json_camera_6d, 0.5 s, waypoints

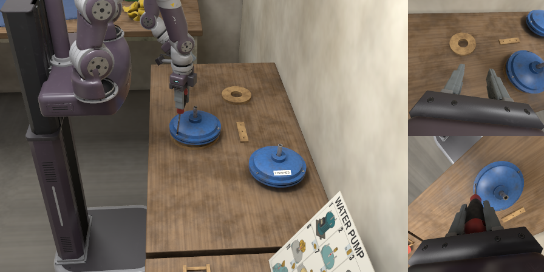R -74 -115 1598, -3 78 62, 36 -57 74, 33. L -55 -292 1868, 68 67 28, -26 59 -77, 48. Base. Camera 1080, 2 -79 -61
{"right": {"position": [-0.074, -0.115, 1.598], "rotation": [-0.931, -0.247, 0.270, 0.365, -0.569, 0.737], "gripper": 0.033}, "left": {"position": [-0.055, -0.292, 1.868], "rotation": [0.683, -0.447, -0.577, -0.262, 0.588, -0.765], "gripper": 0.048}, "base": [0.000, 0.000, 0.000]}

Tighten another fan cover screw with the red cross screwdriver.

{"right": {"position": [-0.073, -0.116, 1.590], "rotation": [-0.897, 0.245, -0.366, -0.440, -0.555, 0.706], "gripper": 0.001}, "left": {"position": [-0.055, -0.292, 1.867], "rotation": [0.683, -0.447, -0.578, -0.262, 0.588, -0.765], "gripper": 0.048}, "base": [0.000, 0.000, 0.000]}
